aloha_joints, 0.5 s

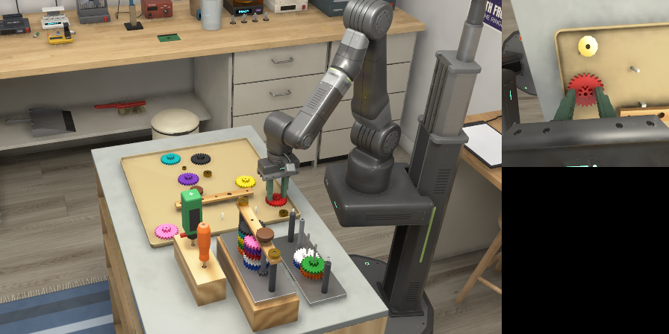R joints -37 26 107 1 48 -69, 373 172 28, 0 0 -100, 96 26 0, 33. Torso joints 393. Base. Camera 657 1629 1084, -12 -83 -55, -99 12 3
[-0.645, 0.451, 1.865, 0.019, 0.842, -1.206, 0.30, 0.393, 0.000, 0.000, 0.000]

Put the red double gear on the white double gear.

[-0.644, 0.423, 1.848, 0.018, 0.889, -1.205, 0.00, 0.393, 0.000, 0.000, 0.000]
